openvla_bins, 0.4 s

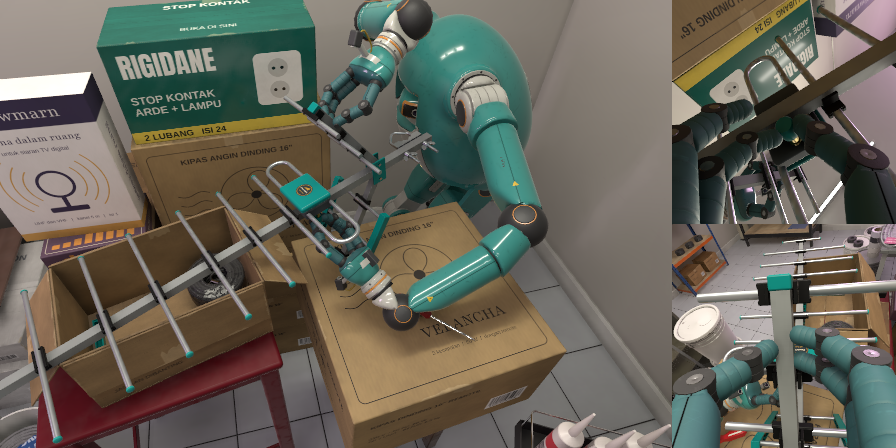R -3 -189 789, -61 79 -8, -64 -43 63, 9, tips 0 -13 144, 12 13 145, -12 13 145. L -30 -1 881, -67 -74 9, -50 35 -79, 18, tips 0 15 147, 12 -33 147, -12 -8 143. Camera 865, 0 -68 -73

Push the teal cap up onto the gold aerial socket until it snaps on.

128 128 128 128 128 128 0 128 127 128 128 128 128 128 128 128 128 128 128 128 128 128 7 128 128 128 128 128 128 128 128 128
